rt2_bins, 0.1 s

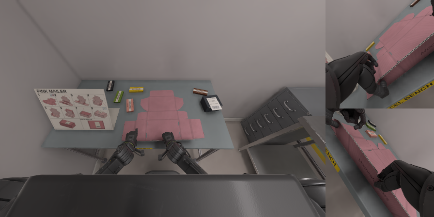R 342 -18 48, 15 0 -99, 93 33 14, 0, tips 14 34 104, 18 45 106, 3 41 103, -11 38 103, -23 40 92. L 354 166 54, 21 0 -98, -98 -1 -21, 28, tips 13 -11 90, 13 -67 92, 5 -37 62, -8 -33 55, -18 -33 50. Base. Head 0 56. Camera 120 0 735, 56 0 -83, 0 -100 0

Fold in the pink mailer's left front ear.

0 128 128 128 128 128 129 255 128 128 128 128 128 128 128 128 128 128 128 128 128 128 128 134 126 130 128 128 128 164 128 128 128 128 128 128 128 128 128 128 128 128 128 128 128 128 128 128 128 128
